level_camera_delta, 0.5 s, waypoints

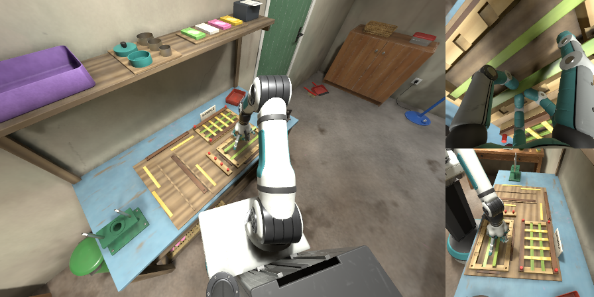R 124 822 670, -2 100 -1, -69 0 72, 16, tips 0 -16 133, 93 -30 143, 10 12 132, -10 12 132, -98 -32 141. Base. Camera 881, 0 82 58, 100 0 0

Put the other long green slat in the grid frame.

R503512502500498499485t500503498i500500500m499499499r500498499l496499497 B500500500
